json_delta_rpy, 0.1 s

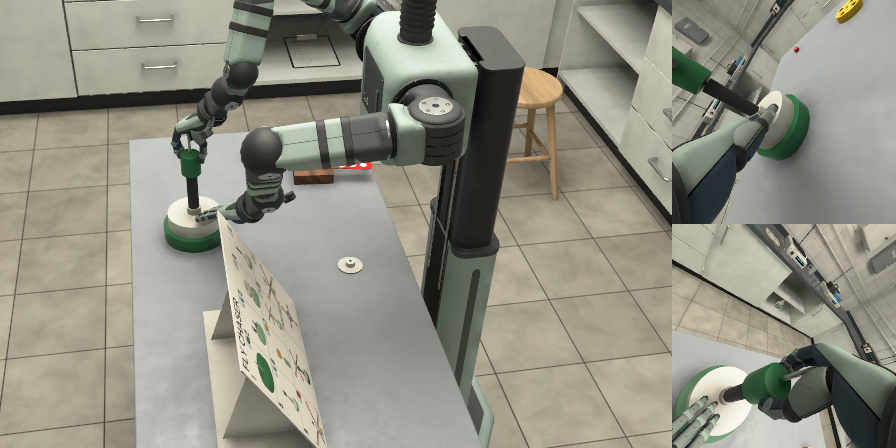R 478 -176 215, -1 1 -100, 78 -62 -1, 36, tips 13 14 105, 20 64 105, 6 60 105, -8 35 47. L 402 -89 47, 5 -5 -100, -67 74 -7, 25, tips 47 -87 62, 23 -120 82, 4 -129 86, -15 -122 82. Base. Camera 547 1464 1292, -19 -77 -61, -98 21 4

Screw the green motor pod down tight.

{"right": {"position": {"x": -0.7, "y": 0.7, "z": 0.0}, "rotation": {"roll": -0.2, "pitch": 0.0, "yaw": -11.5}, "grip": 0.25}, "left": {"grip": 0.12}}
